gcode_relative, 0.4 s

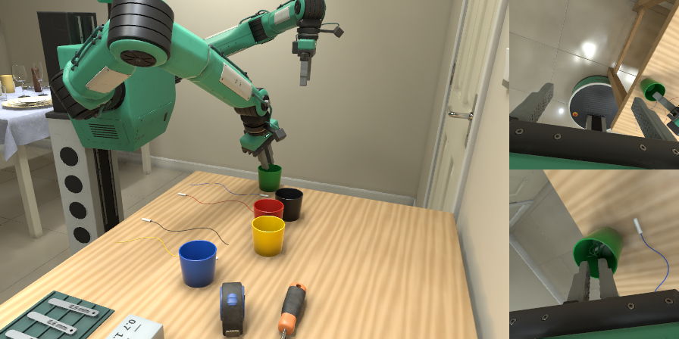R 520 -86 83, 15 40 -91, -47 -78 -42, 13. L 594 142 287, 0 0 -100, 0 -100 0, 110. Camera 698 -1109 467, -19 91 -36, 98 21 2

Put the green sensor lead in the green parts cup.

T1 G91 G1 X-4.2 Y-11.4 Z83.6 A0.3 B-0.2 C0.0 S49.9
T2 G91 G1 X-0.4 Y-0.1 Z0.2
